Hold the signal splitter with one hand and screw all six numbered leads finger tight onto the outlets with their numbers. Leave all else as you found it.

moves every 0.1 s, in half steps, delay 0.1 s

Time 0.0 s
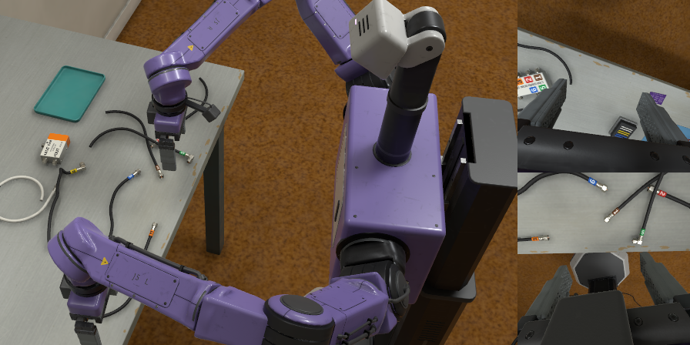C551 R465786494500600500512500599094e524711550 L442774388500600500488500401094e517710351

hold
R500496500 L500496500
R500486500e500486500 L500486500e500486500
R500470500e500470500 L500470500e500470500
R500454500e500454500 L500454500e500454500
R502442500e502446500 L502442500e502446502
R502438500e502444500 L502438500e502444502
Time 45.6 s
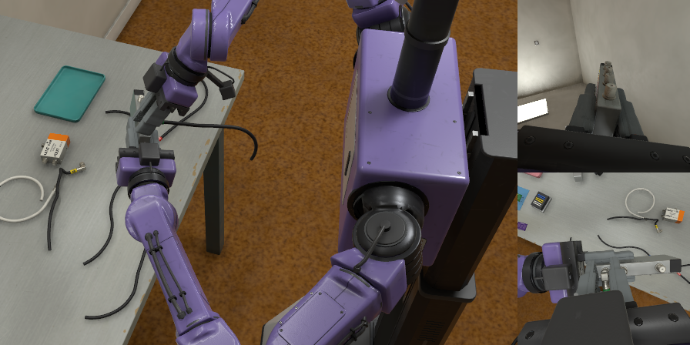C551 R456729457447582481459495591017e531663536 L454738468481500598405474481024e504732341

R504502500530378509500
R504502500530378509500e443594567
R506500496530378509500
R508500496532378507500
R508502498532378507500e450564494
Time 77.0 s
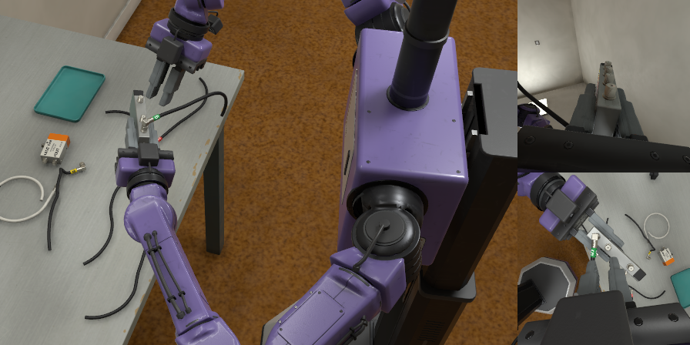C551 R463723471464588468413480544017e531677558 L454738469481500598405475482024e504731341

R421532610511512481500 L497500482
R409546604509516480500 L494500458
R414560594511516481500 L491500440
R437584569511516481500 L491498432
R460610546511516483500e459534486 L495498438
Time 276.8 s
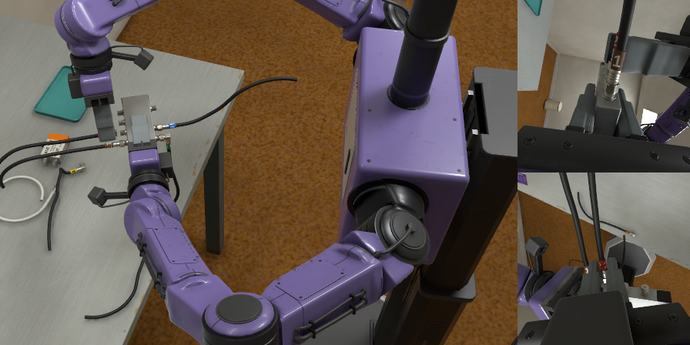C551 R440739460510594467478534591012e507683521 L453738469480500598500400500024e501704347

R514498503
R514500503
R512500503
hold
hold
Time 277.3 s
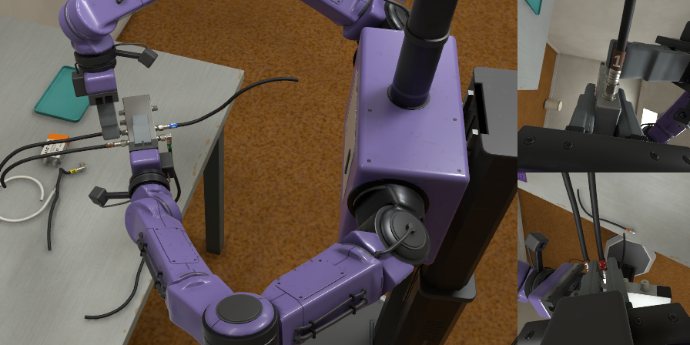C551 R442739461509594467478534591012e508682522 L454738469481500598500400500024e500704347

hold
R500500500
R496498498500500500500
R492498498
R490498498
hold
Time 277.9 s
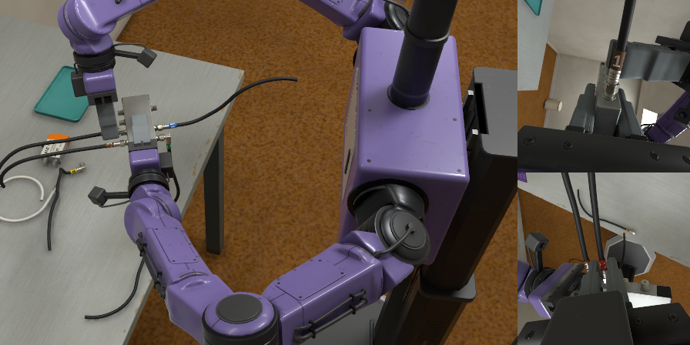C551 R441739461510594467478534591012e508682522 L453738469480500598500400500024e501704347

hold
R500500500
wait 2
R498502498
R498504498502500502500
R502504500e498502506
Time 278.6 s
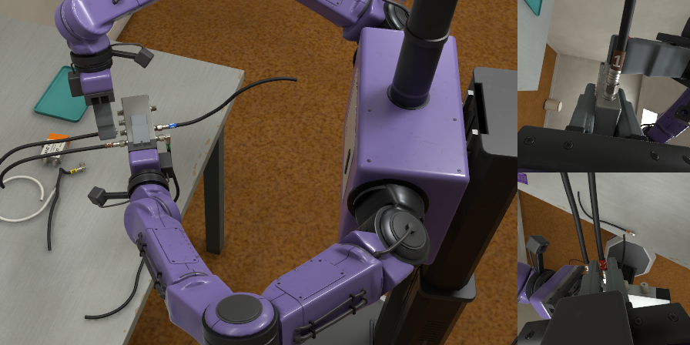C551 R440739461509594467478534591012e508683521 L453738469480500598500400500024e501704347

R510500502
R514498503
R514498503
R512500501
hold
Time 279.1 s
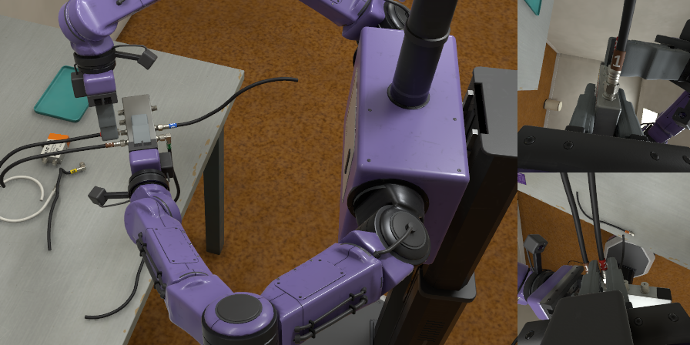C551 R441739461508594468478533592012e508682523 L454738469481500598500400500024e500704347

R506500500500498498500
hold
hold
R500500498500500500500
R494500498
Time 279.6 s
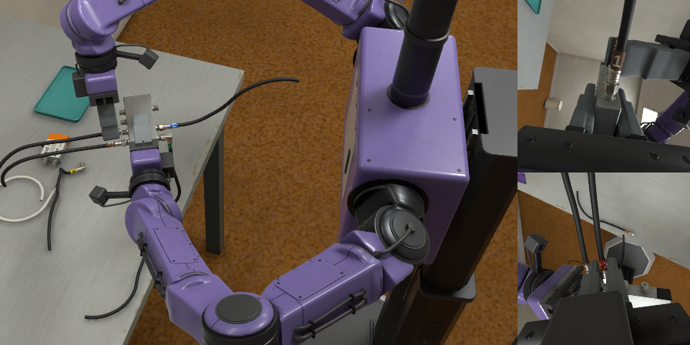C551 R442739461508594467478534591012e508682523 L454738469481500598500400500024e500704347

R492500498
hold
hold
hold
hold
R500502498
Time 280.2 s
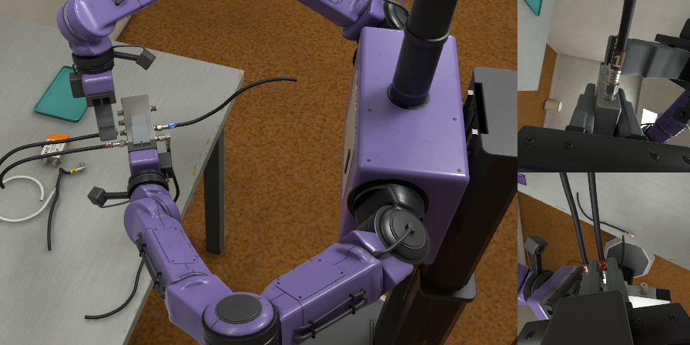C551 R440739461508594468478533592012e508683522 L453738469480500598500400500024e500704347

R500504496
hold
R504502498
R510500502
R514500503
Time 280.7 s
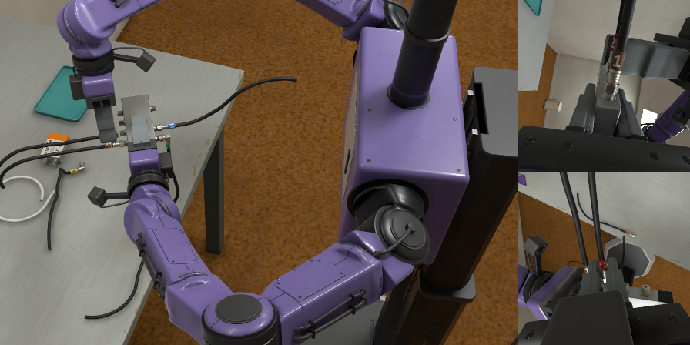C551 R441740460508594468478533592012e508683522 L453738469480500598500400500024e500704347

hold
hold
R504500500500498500500
hold
hold
